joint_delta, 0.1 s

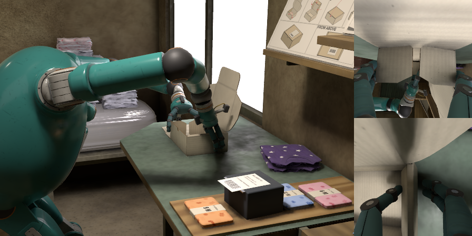R joints 122 61 -104 102 -96 52 -19, 587 -130 36, 32 13 -94, 2 -99 -13, 40, tips 0 -30 146, 12 27 146, -12 27 147. L joints 86 62 -70 82 -31 52 3, 557 65 50, -6 -89 -45, 100 -7 1, 126, tips 0 90 137, 12 -78 144, -12 -79 143. Torso joints 391. Base. Camera -38 -1553 571, 31 91 -27, 95 -32 0

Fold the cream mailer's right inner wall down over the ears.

R496491495492491508508496t500504499m500500499 L500499500498501503500500t500486507i500510504m500513505 B500500500
